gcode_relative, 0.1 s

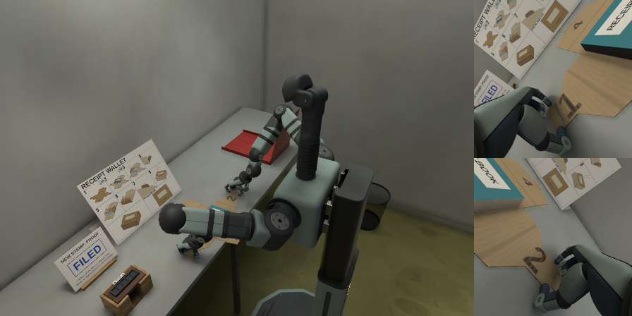R 462 -203 -1, 2 -1 -100, 100 6 2, 28, tips 13 13 91, 13 68 92, 5 38 53, -8 36 48. L 439 209 -1, 0 1 -100, -100 -7 0, 28, tips 13 -12 92, 13 -67 92, 5 -38 54, -9 -36 48. Base. Camera -199 867 1061, 43 -71 -56, -87 -50 -3

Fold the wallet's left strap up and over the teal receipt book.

T1 G91 G1 X-0.1 Y-0.1 Z-0.6 A0.0 B0.0 C0.0 S13.1
T2 G91 G1 X0.0 Y0.0 Z0.0 A0.0 B0.0 C0.0 S13.0
